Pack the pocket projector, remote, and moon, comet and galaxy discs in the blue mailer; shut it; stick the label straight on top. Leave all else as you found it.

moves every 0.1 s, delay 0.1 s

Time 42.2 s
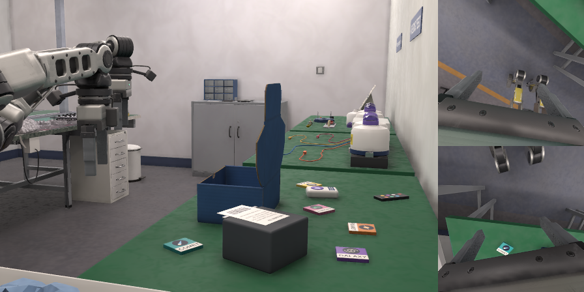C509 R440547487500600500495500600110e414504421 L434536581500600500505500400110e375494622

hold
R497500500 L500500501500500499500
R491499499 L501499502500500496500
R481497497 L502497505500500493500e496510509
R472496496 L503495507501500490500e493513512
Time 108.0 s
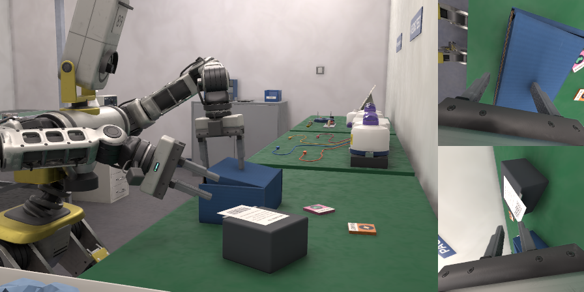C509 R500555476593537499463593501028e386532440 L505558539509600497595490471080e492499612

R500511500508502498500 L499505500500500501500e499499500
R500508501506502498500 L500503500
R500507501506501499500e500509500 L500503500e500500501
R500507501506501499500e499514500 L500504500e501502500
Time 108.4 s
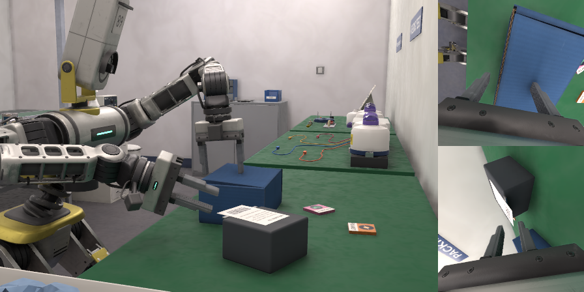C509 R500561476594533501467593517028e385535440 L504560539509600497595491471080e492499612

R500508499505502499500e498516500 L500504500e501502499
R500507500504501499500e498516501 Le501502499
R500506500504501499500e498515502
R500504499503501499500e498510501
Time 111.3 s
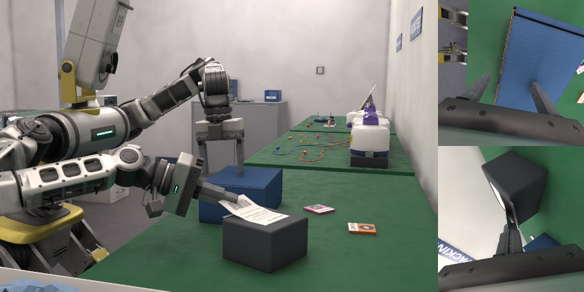C509 R510559473595531501470591527000e394551441 L504559539508600498595492471068e492499612

R504460497 L531482517493500505500
R505456498 L537489520492501507500
R505461511500497500500 L538494521492501507500
R504470529500494499500 L534494519493500506500
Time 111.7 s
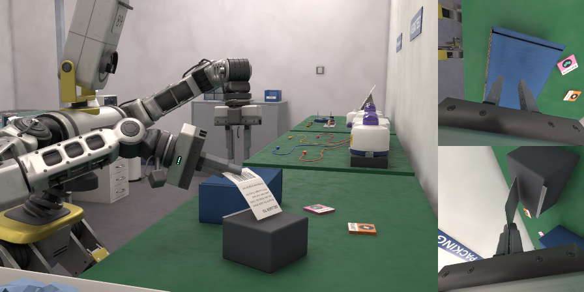C509 R512544472595531501470591527000e398548441 L516551545501599488596496471030e494502620

R503484543500492499500e525499503 L524495513495500504500
R502495551499490499500 L515497508497500502500
R500500554499489499500 L507499504
R500501554500489499500 L503500501500500500500
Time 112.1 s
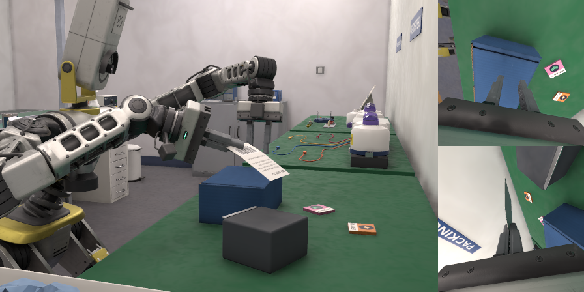C509 R513536488595531512468592523000e409548442 L527549551494598480596500471030e496506625

R500501554500490499500e530505510
R500501555500489499500e532504513
R500501554500489499500e533504515
R500501554500489500500e534504517
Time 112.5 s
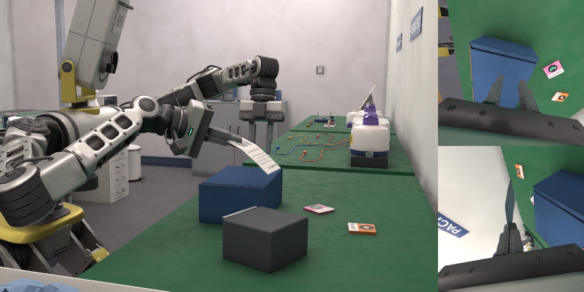C509 R513536511592529526466592517000e421551446 L528549552494598480596500471030e497506625

R500501551499490500500e532503517
R500502545499491499500e527503517
R500507529500494499500
R500511513
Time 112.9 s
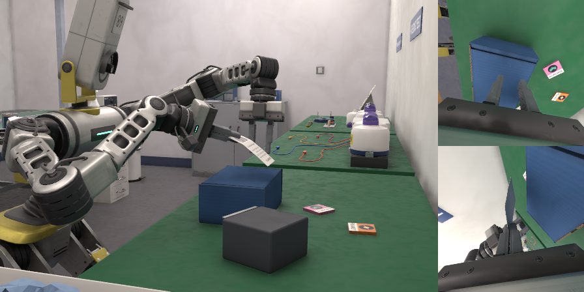C509 R513537533587529539464593511000e435552454 L528549552494598480596500471030e496506625

R500508503
R500503501
hold
hold
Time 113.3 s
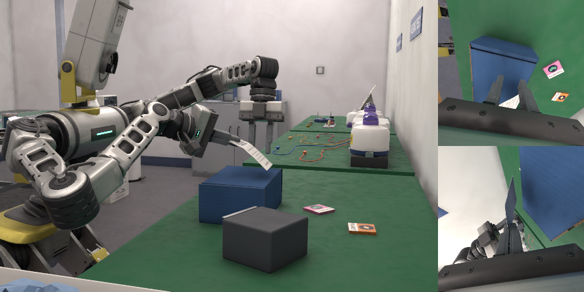C509 R513539536587528541464593511000e436554455 L528549552494598480596500471030e496506625

hold
hold
R500500499
hold
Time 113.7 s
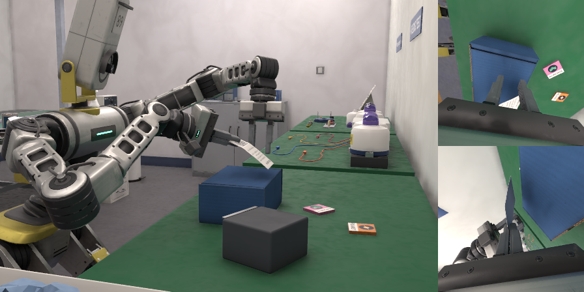C509 R513539536587529541464593511000e436554455 L528549552494598480596500471030e496506625

hold
hold
R499505500500500502500
R498511500501501504500
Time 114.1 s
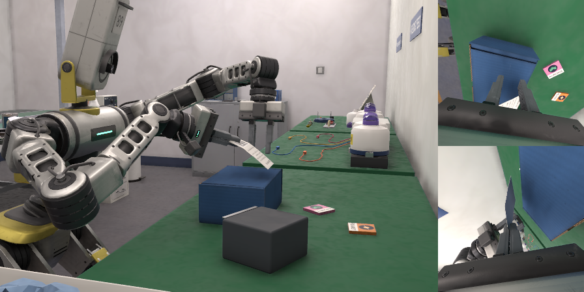C509 R513540536587529541464593511000e436554455 L528549552494598480596500471030e496506625

R495517501502501507500
R493520502503500510500
R491520502504500513500
R491519502504500514500e500499500
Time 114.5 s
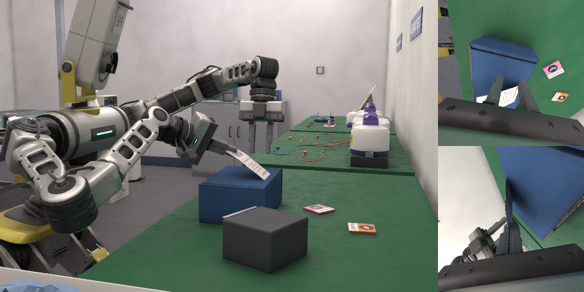C509 R511547537583537542453587514000e435556455 L528549552494598480596500471030e496506625

R492517503504500513500e500498499
R495515502503500510500e500499500
R496512501502500507500
R497510501502500504500
